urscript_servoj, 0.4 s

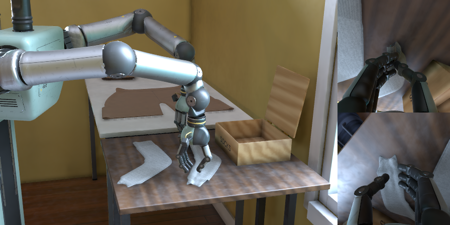R joints 100 2 -119 62 -70 24 -15, 620 -32 51, -3 0 -100, -97 23 3, 20, tips 0 -19 145, 23 17 146, 0 18 147, -23 17 146. L joints 108 37 -121 92 -69 15 3, 569 248 69, -2 -2 -100, 78 63 -3, 0, tips 0 9 146, 23 1 145, 0 -8 149, -23 1 145. Torso joints 636. Base. Camera 723 -1385 677, -13 94 -31, 99 14 0
servoj([1.7503, 0.0292, -2.0692, 1.0816, -1.2217, 0.4119, -0.2637]) # right
rq_move(215) # right
set_thumb([0.000, -0.019, 0.145]) # right
set_index([0.023, 0.017, 0.146]) # right
set_middle([0.000, 0.018, 0.147]) # right
set_ring([-0.023, 0.017, 0.146]) # right
servoj([1.8923, 0.6407, -2.1193, 1.6078, -1.2000, 0.2665, 0.0534]) # left
rq_move(255) # left
set_thumb([0.000, 0.009, 0.146]) # left
set_index([0.023, 0.001, 0.145]) # left
set_middle([0.000, -0.008, 0.149]) # left
set_ring([-0.023, 0.001, 0.145]) # left
set_torso([0.636])
set_base([0.000, 0.000, 0.0000])

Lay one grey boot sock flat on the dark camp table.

servoj([1.7215, 0.0100, -2.0914, 1.0520, -1.1909, 0.4077, -0.3115]) # right
rq_move(211) # right
set_thumb([0.000, -0.020, 0.145]) # right
set_index([0.023, 0.019, 0.146]) # right
set_middle([0.000, 0.019, 0.147]) # right
set_ring([-0.023, 0.019, 0.146]) # right
set_thumb([0.000, 0.001, 0.142]) # left
set_index([0.023, 0.002, 0.145]) # left
set_middle([0.000, 0.001, 0.146]) # left
set_base([0.000, 0.000, -0.0003])
